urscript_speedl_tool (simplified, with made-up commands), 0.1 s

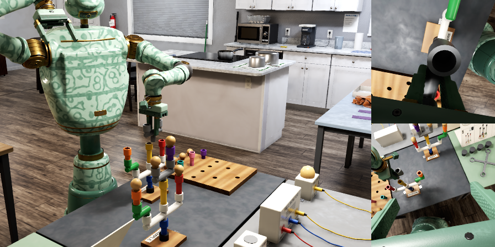R -461 141 1498, 47 78 -41, -65 0 -76, 110. L -128 510 1528, -2 100 0, -84 -2 55, 22. Base. Camera 781, 0 30 95, 100 -1 0

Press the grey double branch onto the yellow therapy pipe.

right: speedl(in_tool([0.000, 0.000, 0.000, 0.00, 0.00, 0.00]), a=5)
right: rq_move(0)
left: speedl(in_tool([-0.001, 0.064, 0.014, 0.00, 0.00, -0.03]), a=5)
left: rq_move(255)
set_base([0.000, 0.000, 0.00])
